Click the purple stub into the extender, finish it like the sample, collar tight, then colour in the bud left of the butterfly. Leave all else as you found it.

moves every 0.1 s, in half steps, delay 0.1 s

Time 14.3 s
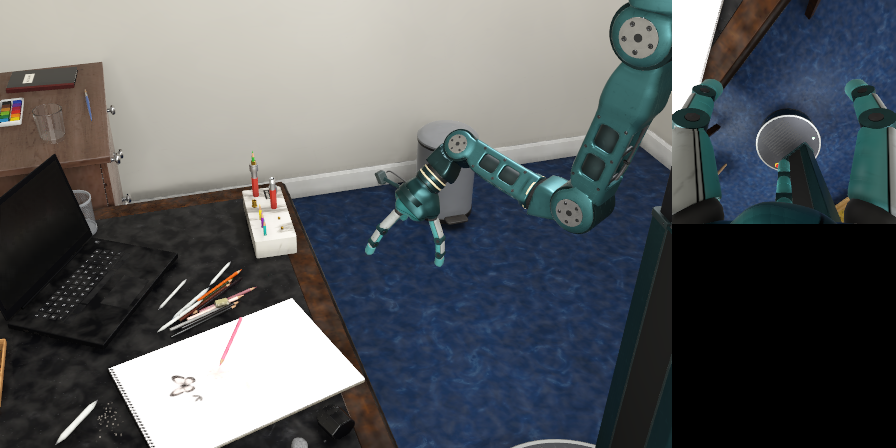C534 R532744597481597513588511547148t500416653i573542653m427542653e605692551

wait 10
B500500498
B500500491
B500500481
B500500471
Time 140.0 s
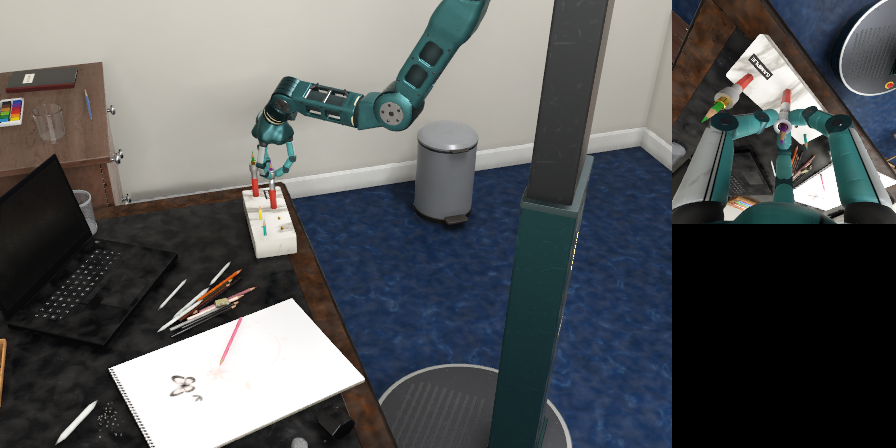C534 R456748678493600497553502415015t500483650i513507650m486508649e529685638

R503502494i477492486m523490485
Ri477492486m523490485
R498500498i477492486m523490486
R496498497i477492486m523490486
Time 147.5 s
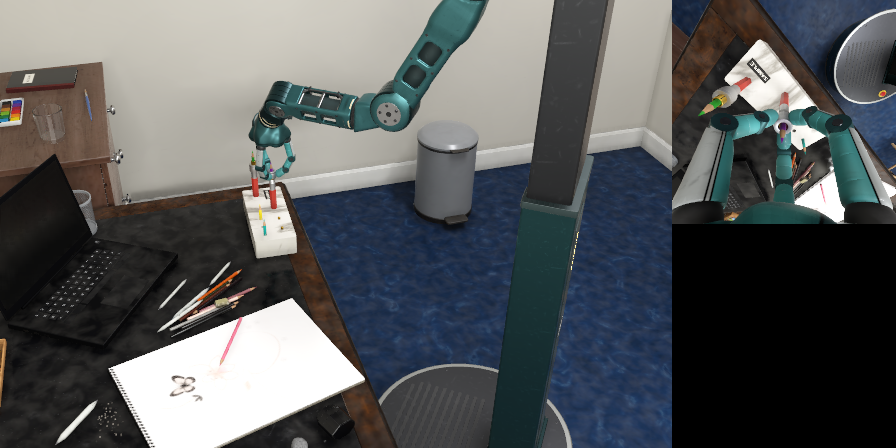C534 R456748678499600505553504415015t500483650i513507650m486508649e527684636

Ri477492486m523489485
R500506500i477492486m523489485
R500510500i477492486m523489485
R500510500i477492486m523489485
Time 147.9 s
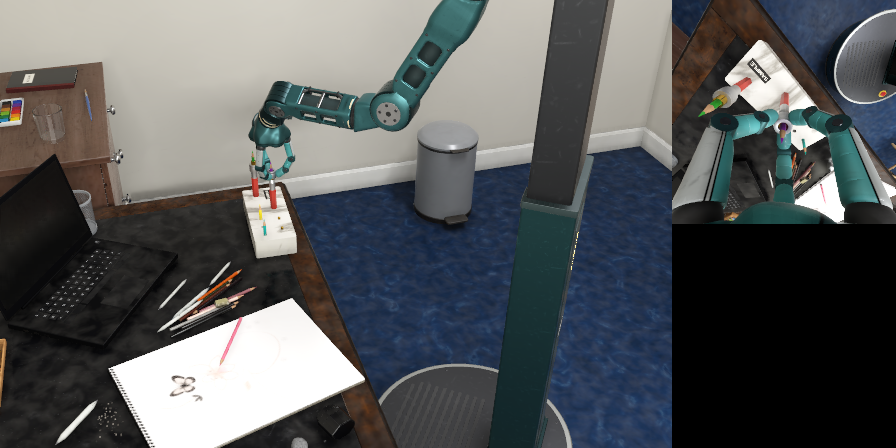C534 R456748678499600505553505415015t500483650i513507650m486508649e527684636

Ri477492486m523489486
Ri477492486m523489486
Ri477492486m523489486
R502510498i477492486m523489486
R502506498i477492486m523489486
R504498499i477492486m523489486
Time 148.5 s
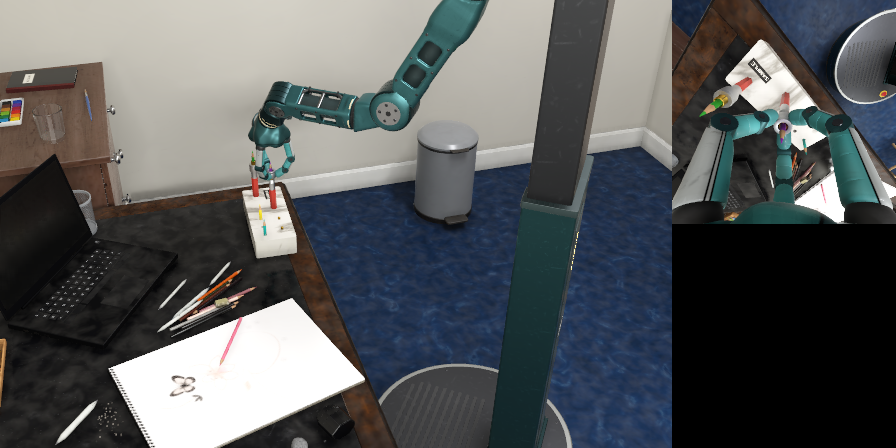C534 R456748678499600505553505415015t500483650i513508650m486508649e527684636

R504496501i477492486m523489486
R502498502i477492486m523489485
R500502502i477492486m523489485
R500504500i477492486m523489485
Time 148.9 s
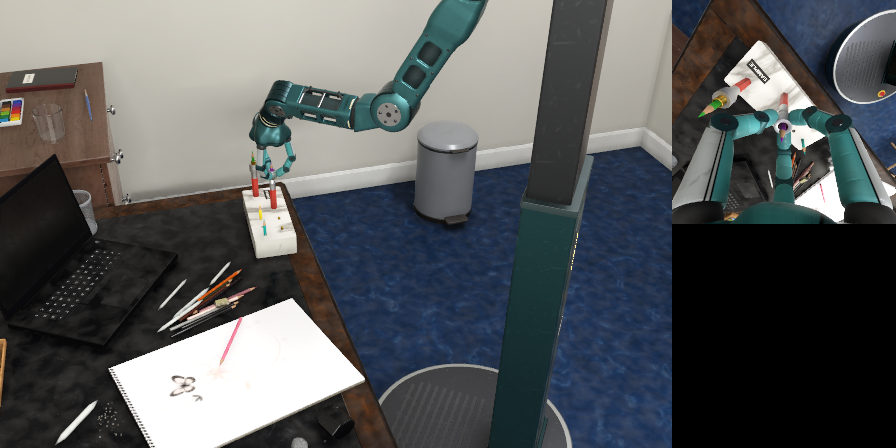C534 R457748678499600504553504415015t500483650i513507650m486508650e527684636

Ri477492486m523489485
Ri477492486m523489485
Ri477492486m523489485
Ri477492486m523489485
Ri477492486m523489485
Ri477492486m523489485
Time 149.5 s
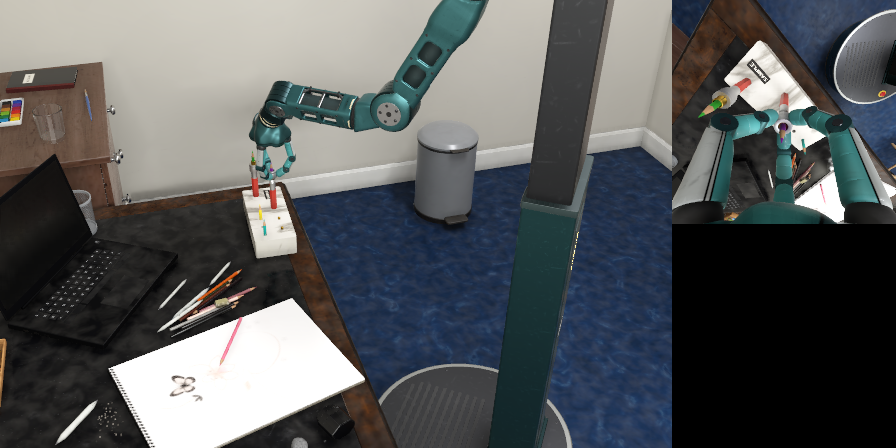C534 R457748678499600505553504415015t500483650i513507650m486508650e527684636

Ri477492486m523489485
R500504500i477492486m523489485
R500506500i477492486m523489485
R500508500i477492486m523489485
R500510498i477492486m523489485
Ri477492486m523489485
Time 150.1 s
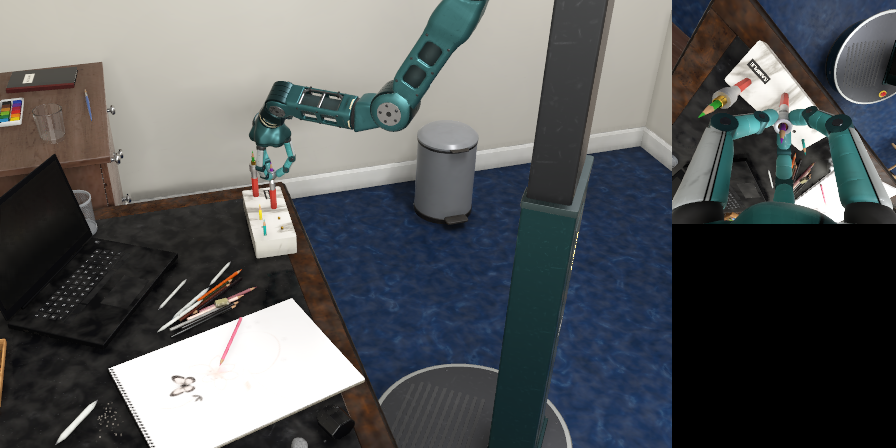C534 R456748678499600505553505415015t500483650i513507650m486508649e527684636

Ri477492486m523489485
R502510500i477492486m523489485
Ri477492487m523489486
Ri477492487m523489486
Ri477492487m522489486
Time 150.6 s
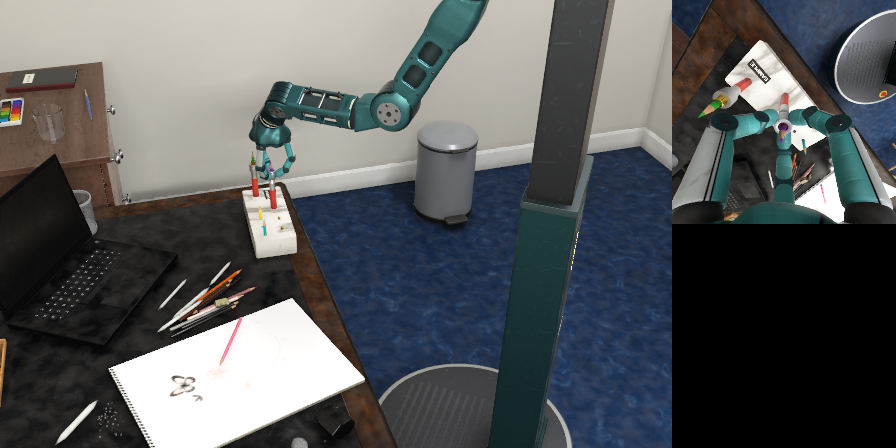C534 R456748678499600505553505415015t500483650i513508650m486508649e527684636

R502506500500500498500i477492486m522489486
R502498500503500496500i477492486m522489486
R500496500503500494500i477492486m522489486
R498500500i477492486m523489485
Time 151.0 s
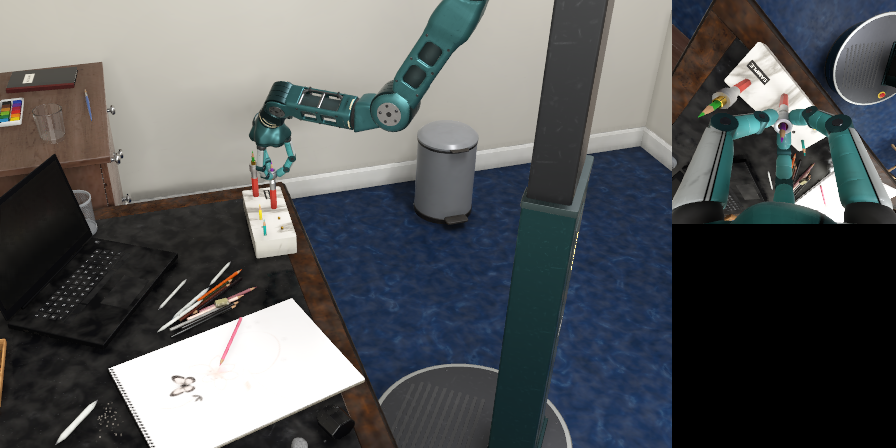C534 R457748678500600506553505415015t500483650i513508650m486508649e527684636

Ri477492486m523489485
R500502498i477492486m523489485
R502504500i477492486m523489485
R500506500i477492486m523489485
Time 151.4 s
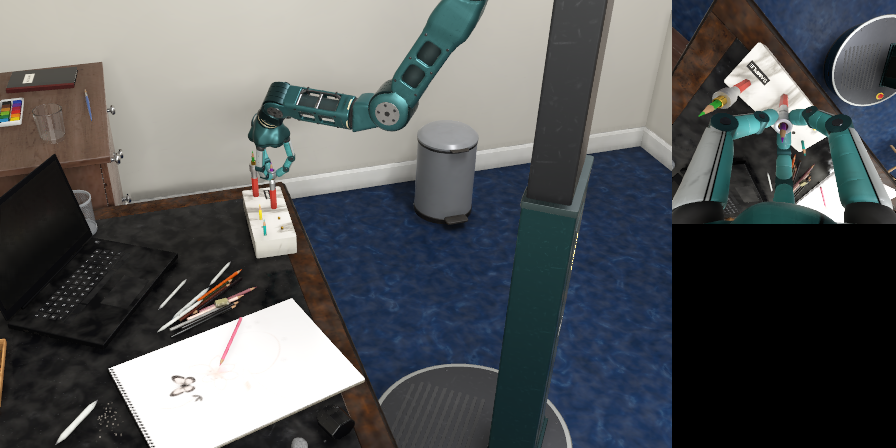C534 R456748678501600506553505416015t500483650i513508650m486508649e526684636

R500508500i477492486m523489485
Ri477492486m523489486
R502510498i477492486m523489486
Ri477492486m522489486
Ri477492486m522489486
Ri477492486m522489486
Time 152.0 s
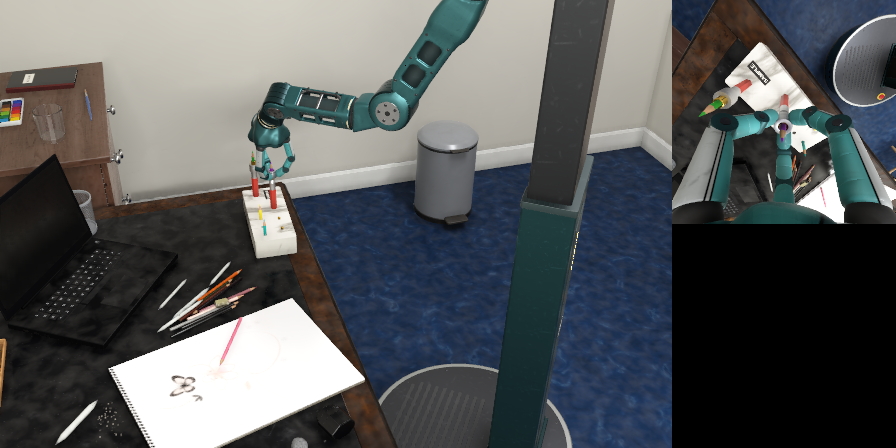C534 R456748678501600507553505416015t500483650i513508650m486508649e526684636

Ri477492486m522489486
R502506500i477492486m522489486
R502500500i477492486m522489486
R502498500i477492486m522489486
R502498502i477492486m523489486
R501500504i477492486m523489486
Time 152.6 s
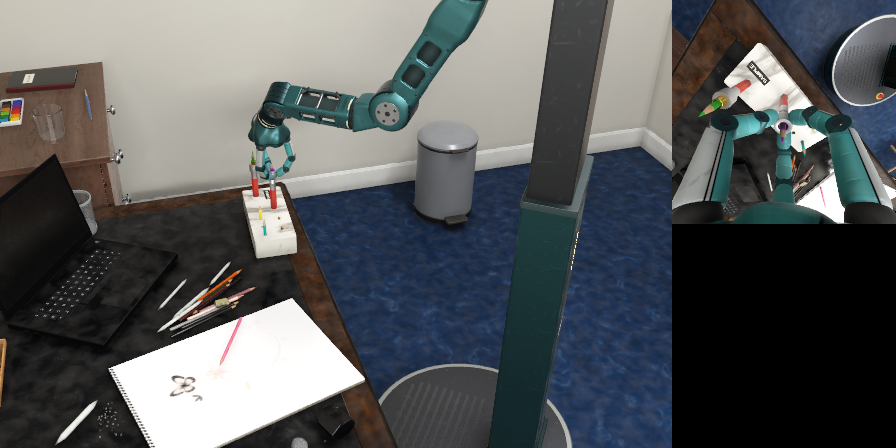C534 R457748678501600506553505416015t500483650i513508650m486508649e526684636

R502500502i477492486m523489485
Ri477492486m523489485
Ri477492486m523489485
Ri477492486m523489485
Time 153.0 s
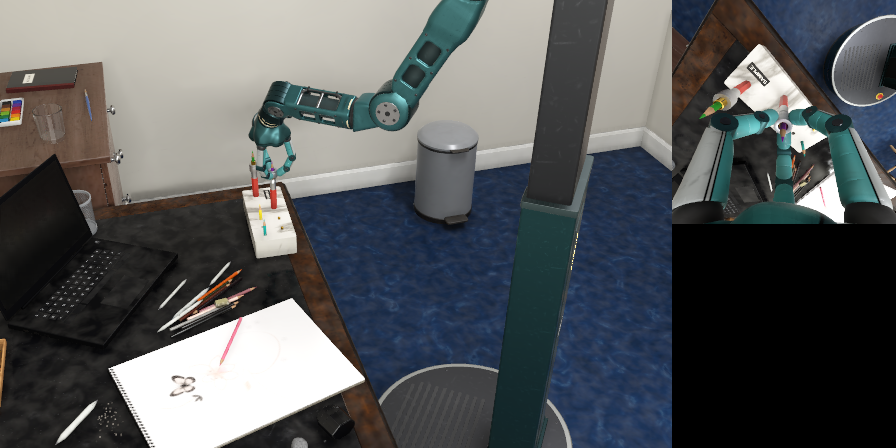C534 R457748678501600506553505416015t500483650i513508650m486508650e527684636

R498500498i477492486m523489485
R497500493i477492486m523489485
R497500493i477492486m523489485
R497500495i477492486m523489485
R498500498i477492486m523489485
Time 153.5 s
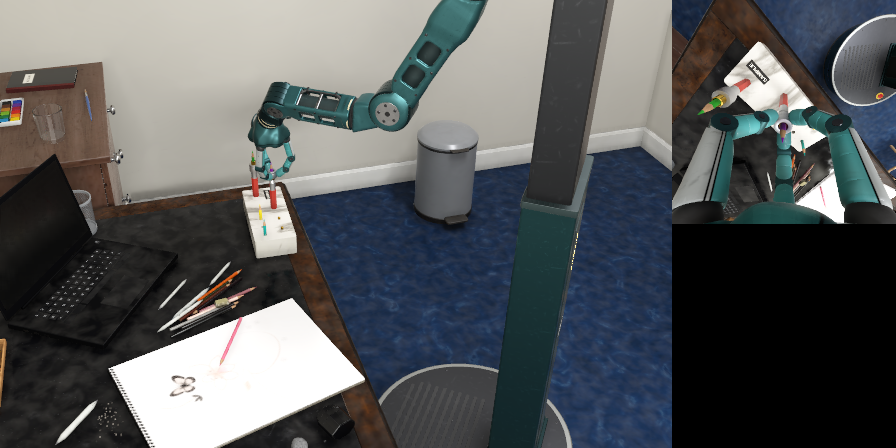C534 R456748677501600506553505416015t500483650i513508650m486508650e526684636

Ri477492486m523489485
Ri477492486m523489485
Ri477492486m523489485
Ri477492486m523489485
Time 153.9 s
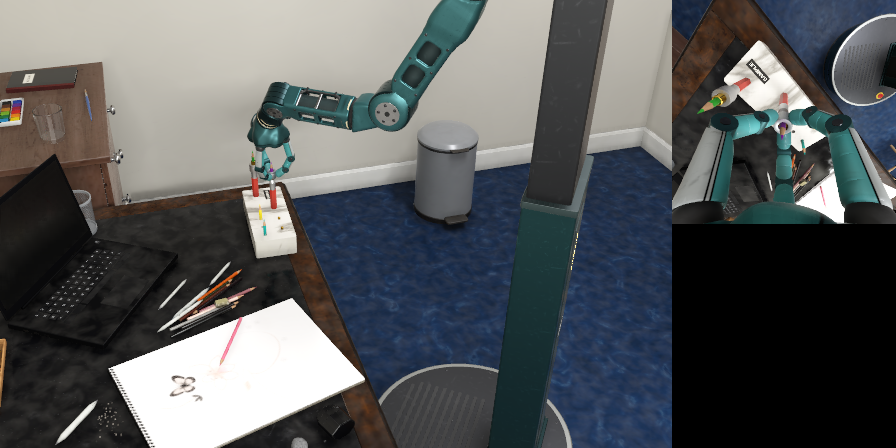C534 R456748677501600506553505416015t500483650i513508650m486508650e526684636

Ri477492486m523489485
Ri477492486m523489485
R502500502i477492486m523489485
Ri477492486m523489485
Ri477492486m523489485
R500502502i477492486m523489485
R500504500i477492486m523489485
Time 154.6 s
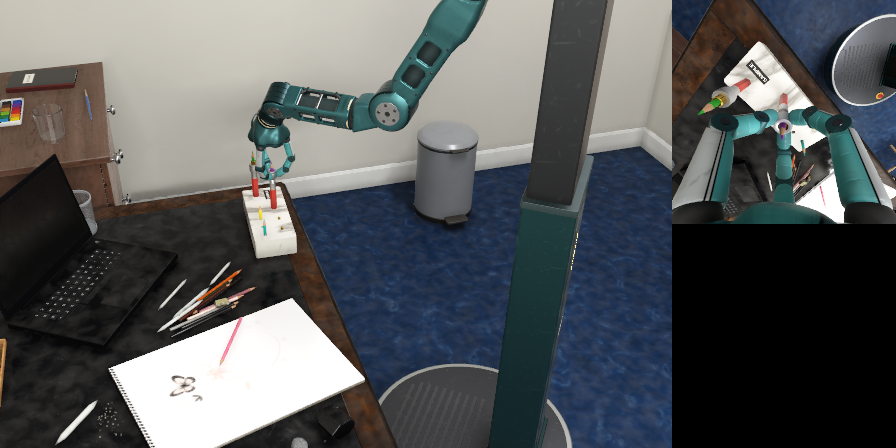C534 R456748678501600506553505416015t500483650i513508650m486508650e526684636

R500504500i477492486m523489485
R500506500i477492486m523489485
R500508500i477492486m523489485
Ri477492486m523489485
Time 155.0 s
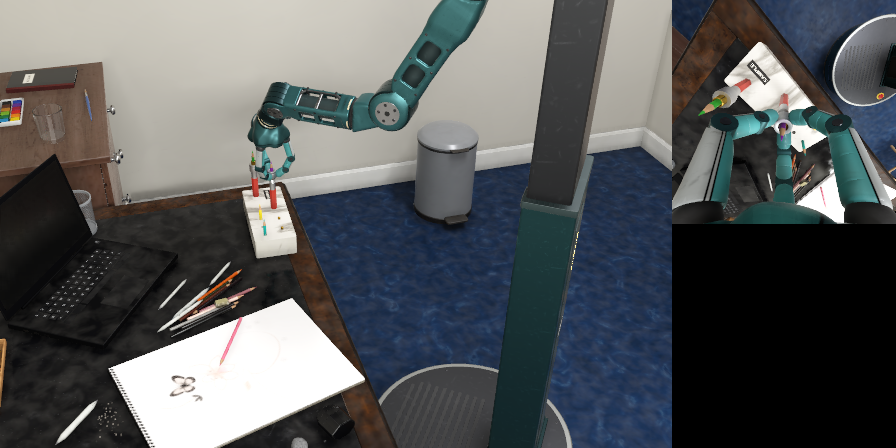C534 R456748678501600507553505416015t500483650i513508650m486508650e526684636

R502508498i477492486m523489485
Ri477492486m523489485
Ri477492486m523489485
Ri477492486m523489485
Ri477492486m523489485
R502502498i477492486m523489485
R502492498i477492486m523489485
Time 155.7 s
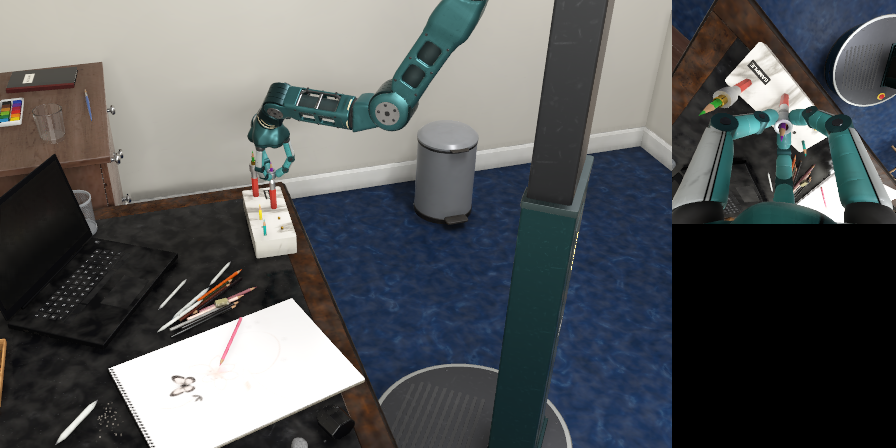C534 R456748678501600507553505416015t500484650i513508650m486508649e526684636

R500490498i476492486m523489485
R497492495i476492486m523489485
R497498493i477492486m523489485
Ri476492486m523489485
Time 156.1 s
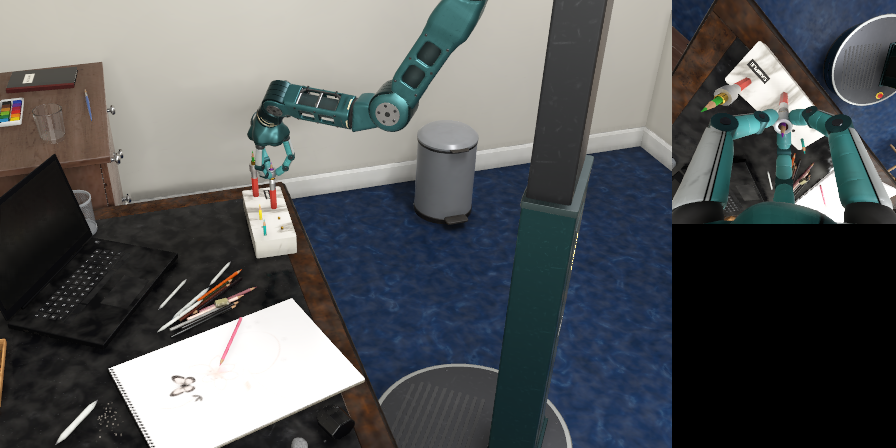C534 R456747677501600506553505416015t500483650i513508650m486508650e526684635

Ri476492486m523489485
Ri476492486m523489485
Ri476492486m523489485
R502500502i476492486m523489485
R503502505i476492486m523489485
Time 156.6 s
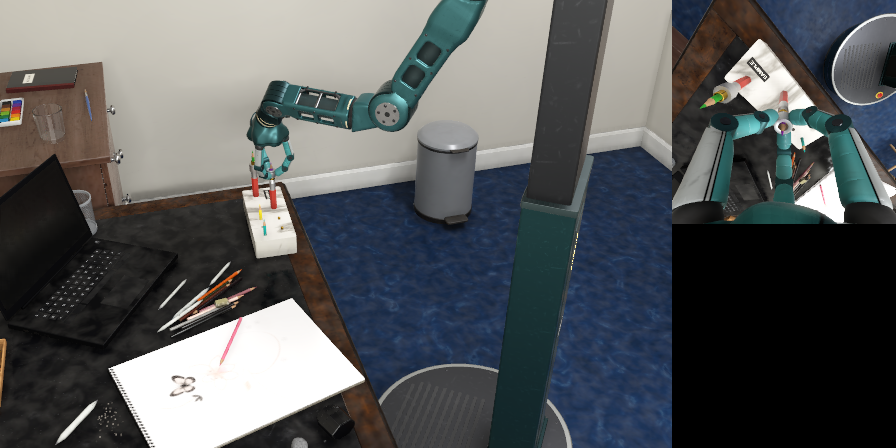C534 R456747677501600506553505416015t500483650i513508650m486508650e526684635

R503504505i476492486m523489485
R502504502i476492486m523489485
R500504500i476492486m523489485
R500504500i476492486m523489485
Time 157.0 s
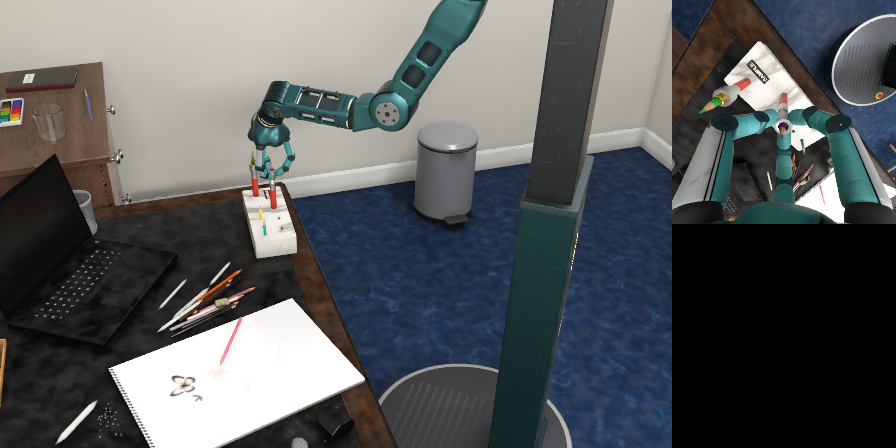C534 R456747677501600506553505416015t500483650i513508650m486508650e526684636

Ri476492486m523489485
Ri476492486m523489485
Ri476492486m523489485
Ri476492486m523489485
Ri476492486m523489485
R498500500i476492486m523489485
Ri476492486m523489485
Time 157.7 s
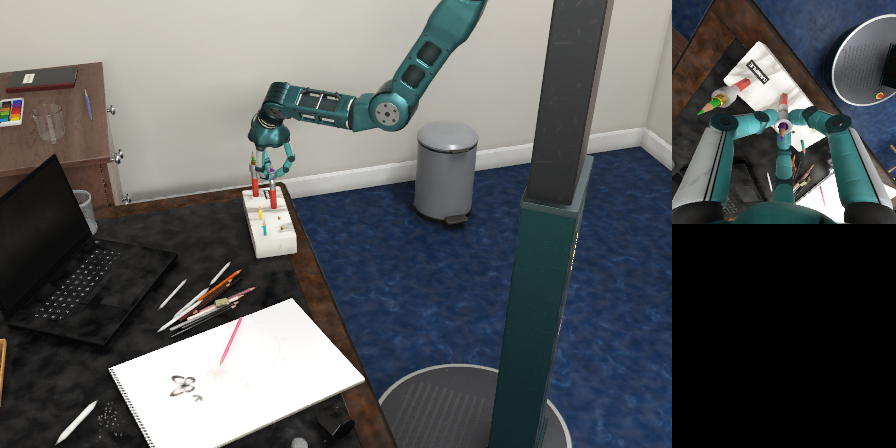C534 R456748678501600506553505416015t500483650i513508650m486508650e526684636

R498498500i476492486m523489485
Ri476492486m523489485
Ri476492486m523489485
Ri476492486m523489485
Ri476492486m523489485
Ri476492486m523489485
R500502500i476492486m523489485
R500504500i476492486m523489485
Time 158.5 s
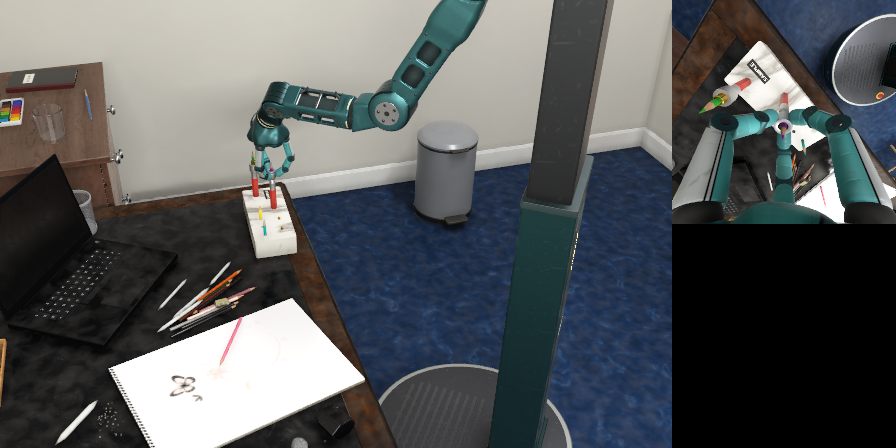C534 R456748677501600506553505416015t500483650i513508650m486508650e526684636

Ri476492485m523489485
R500504500i476492485m523489485
Ri476492486m523489485
R500502498i476492486m523489485
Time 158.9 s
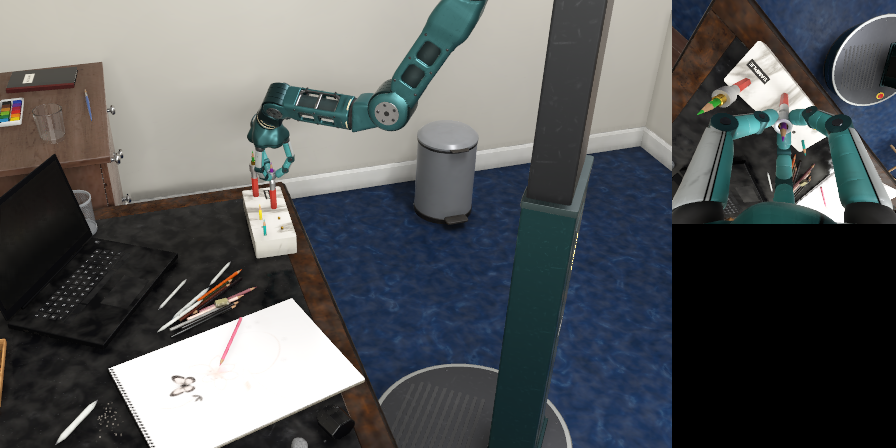C534 R456748677501600506553505416015t500483650i513508650m486508650e526684636

Ri476492485m523489485
R502502500i476492485m523489485
Ri476492485m523489485
R500500500i476492485m523489485
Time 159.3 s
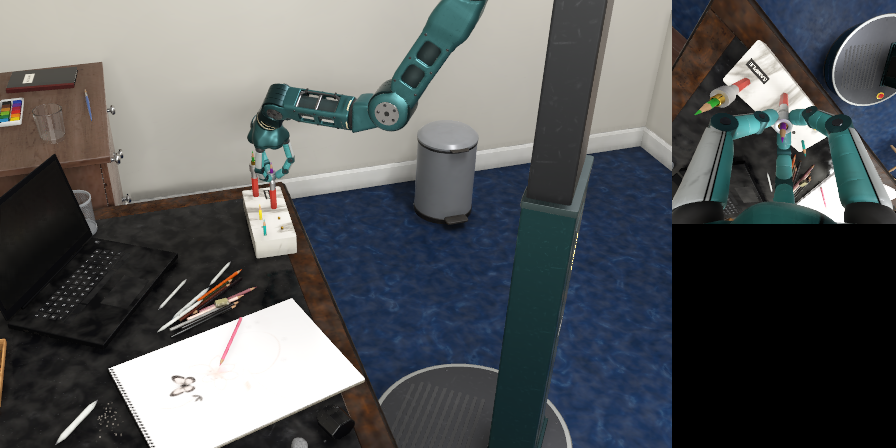C534 R456749677501600506553505416015t500483650i513508650m486508650e526684636

R500498500i476492485m523489485
Ri476492485m523489485
Ri476492485m523489485
Ri476492485m523489485
Rt499517491i476492485m523489485
Ri476492485m523489485
